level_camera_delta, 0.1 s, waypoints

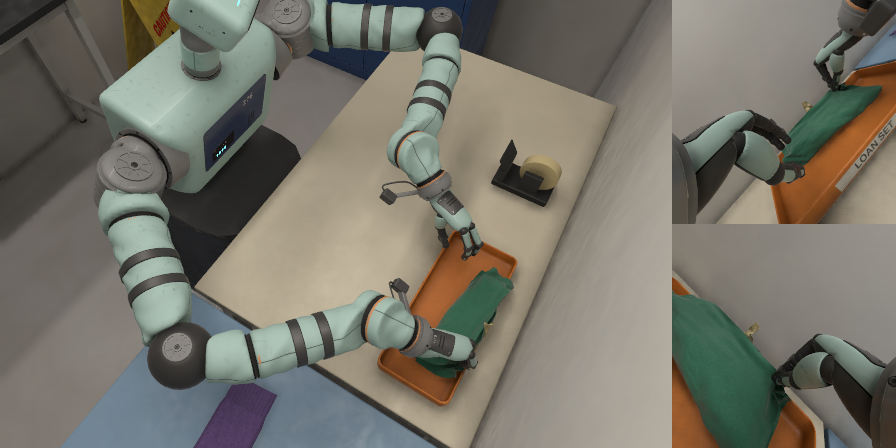R 211 832 243, 37 93 1, 88 -34 -34, 0, tips 9 40 104, 15 39 104, 1 42 107. L 218 796 436, 17 94 -29, -68 32 66, 33, tips 13 -17 105, 18 -62 105, 4 -63 105. Base. Camera 883, -1 85 52, 100 1 0

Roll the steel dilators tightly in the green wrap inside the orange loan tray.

R500500500500500501500t505513495i501491496m503492496 L502499497505497503521t500514500i500487500m500488500 B500500500
